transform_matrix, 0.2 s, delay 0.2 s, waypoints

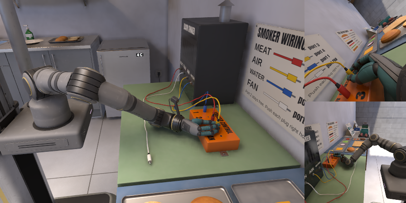R 648 -163 62, 100 -1 0, -1 -100 3, 8, tips 14 26 105, 20 48 106, 6 47 106. Base. Camera 378 -700 456, 9 88 -46, 99 -11 -3
matrix: 0.000 -0.007 1.000 0.648 0.025 -1.000 -0.007 -0.163 1.000 0.025 0.000 0.062; gripper: 0.008; thumb: 0.014 0.026 0.105; index: 0.020 0.048 0.106; middle: 0.006 0.047 0.106
base: 0.000 0.000 0.000

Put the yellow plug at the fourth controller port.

matrix: 0.003 -0.006 1.000 0.647 0.023 -1.000 -0.006 -0.162 1.000 0.023 -0.003 0.064; gripper: 0.015; thumb: 0.014 0.023 0.105; index: 0.020 0.052 0.106; middle: 0.006 0.051 0.106
base: 0.001 0.000 0.000
